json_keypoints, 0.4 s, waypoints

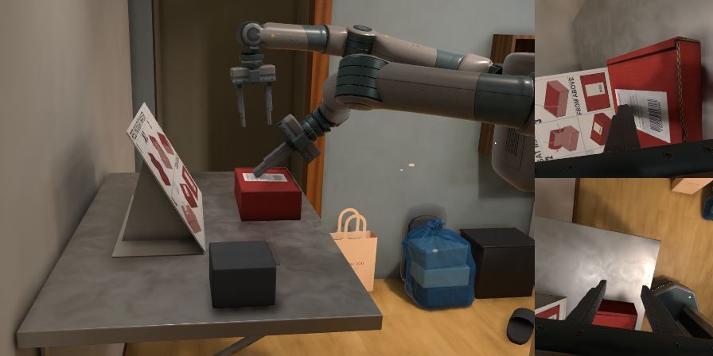R 759 -321 189, -9 -2 -100, -97 -23 9, 68. L 731 -98 92, 75 16 -64, -63 -13 -77, 0. Base. Camera 610 1288 468, 7 -96 -27, -100 -7 2
{"right": {"points": [768.9, -318.8, 308.7, 801.1, -311.0, 185.4, 716.1, -331.3, 193.0]}, "left": {"points": [640.4, -117.2, 168.8, 724.5, -99.6, 84.5, 737.0, -96.9, 99.9]}, "base": [0.0, 0.0, 0.000]}

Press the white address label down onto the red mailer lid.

{"right": {"points": [769.1, -318.8, 308.4, 801.4, -311.1, 185.0, 716.3, -331.4, 192.7]}, "left": {"points": [660.6, -112.7, 174.8, 744.0, -95.3, 89.6, 757.6, -92.5, 106.2]}, "base": [0.1, 0.0, 0.000]}
